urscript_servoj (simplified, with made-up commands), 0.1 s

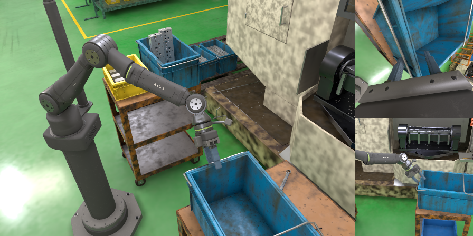R joints -78 54 55 -39 48 157, 281 751 956, 54 34 -77, 65 41 64, 55. Camera 979 810 1709, -77 -20 -61, -19 98 -7
servoj([-1.3654, 0.9460, 0.9656, -0.6720, 0.8315, 2.7365])
rq_move(127)

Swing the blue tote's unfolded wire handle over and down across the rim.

servoj([-1.3646, 0.9268, 0.9590, -0.6608, 0.8437, 2.7216])
rq_move(134)
